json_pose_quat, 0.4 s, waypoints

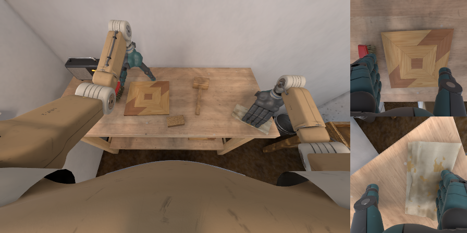R 491 -530 914, 7 -5 -100, -85 53 -9, 156, tips 0 -96 180, 43 94 184, 14 94 184, -14 94 184, -43 94 183. L 653 241 1037, 0 0 -100, 0 -100 0, 156, tips 0 97 180, 43 -93 183, 14 -93 183, -14 -93 183, -43 -93 183. Camera 86 -2 1571, 48 1 -88, 1 -100 0
{"right": {"position": [0.491, -0.530, 0.914], "rotation": [0.017, -0.485, 0.873, -0.040], "gripper": 0.156, "thumb": [0.000, -0.096, 0.180], "index": [0.043, 0.094, 0.184], "middle": [0.014, 0.094, 0.184], "ring": [-0.014, 0.094, 0.184], "little": [-0.043, 0.094, 0.183]}, "left": {"position": [0.653, 0.241, 1.037], "rotation": [0.001, -1.000, 0.000, 0.001], "gripper": 0.156, "thumb": [0.000, 0.097, 0.180], "index": [0.043, -0.093, 0.183], "middle": [0.014, -0.093, 0.183], "ring": [-0.014, -0.093, 0.183], "little": [-0.043, -0.093, 0.183]}}

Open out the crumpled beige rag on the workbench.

{"right": {"position": [0.484, -0.518, 0.911], "rotation": [0.024, -0.607, 0.793, -0.042], "index": [0.043, 0.093, 0.184], "middle": [0.014, 0.093, 0.184], "ring": [-0.014, 0.093, 0.184]}, "left": {"position": [0.653, 0.241, 1.036]}}
